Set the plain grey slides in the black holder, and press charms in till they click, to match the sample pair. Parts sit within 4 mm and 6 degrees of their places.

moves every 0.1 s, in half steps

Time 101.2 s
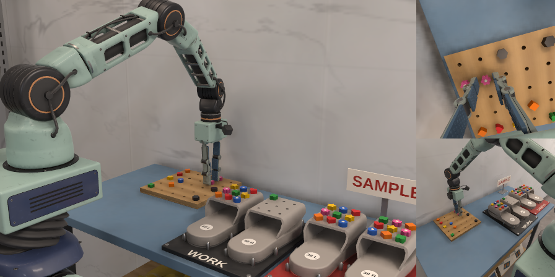C514 R504618609500600500438500421032e472496545

R500504500
hold
R500500500500500500478
hold
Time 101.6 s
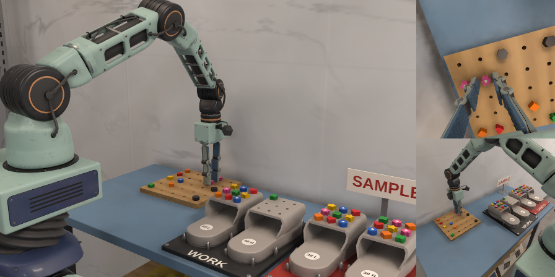C514 R504619609500600500438500421025e472496546

hold
hold
hold
hold
R500498500
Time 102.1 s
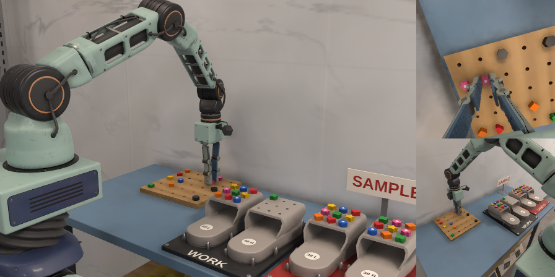C514 R504619609500600500438500421020e472496546

R500486500
R502472496
R509460480
R521456460
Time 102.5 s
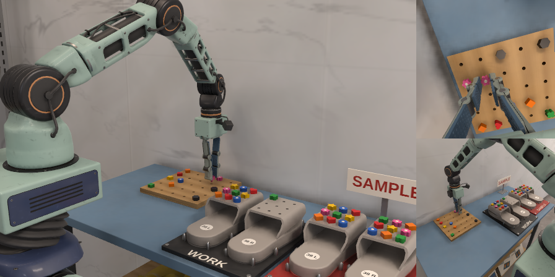C514 R505613607500600500438501421020e472492544

R535460436
R541466421
R546470414498502501500e521464440
R548474413
